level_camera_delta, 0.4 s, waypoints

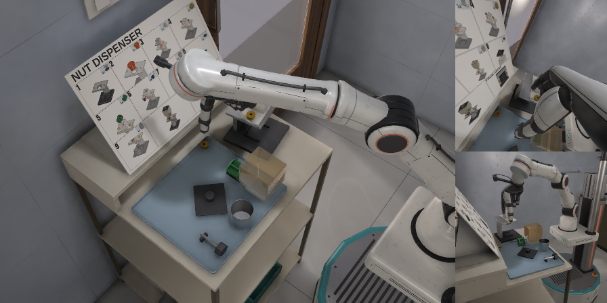R -14 936 819, -6 100 6, 63 -1 77, 81, tips 21 -5 177, 24 133 178, 2 61 106, -14 57 94, -30 56 85. Camera 1138, 0 81 59, 100 0 0

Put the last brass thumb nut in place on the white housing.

R486512512500500500474t500520499i498482500m500500500r500500500l500500500
